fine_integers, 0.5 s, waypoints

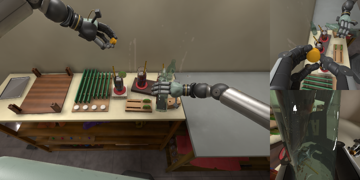R 570 -30 169, 8 97 -25, -33 26 91, 0, tips 0 -7 141, 23 -1 142, 0 5 145, -23 -1 141. L 654 196 381, 32 -67 -67, -95 -20 -25, 25, tips 0 18 144, 23 -15 146, 0 -25 146, -23 6 140. Base. Head 8 52. Camera 131 11 722, 61 9 -79, 14 -99 0
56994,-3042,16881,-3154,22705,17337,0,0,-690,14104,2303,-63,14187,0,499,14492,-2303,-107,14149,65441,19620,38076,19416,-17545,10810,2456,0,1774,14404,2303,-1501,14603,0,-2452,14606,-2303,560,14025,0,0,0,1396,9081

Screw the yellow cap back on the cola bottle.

57005,-3097,17574,-1543,24024,18136,0,0,1631,12671,2303,-864,13861,0,-899,13812,-2303,-843,13849,65414,19619,38093,19416,-17545,10811,983,0,-412,13394,2303,73,13912,0,-516,13979,-2303,574,14027,3,3,2,1425,9068
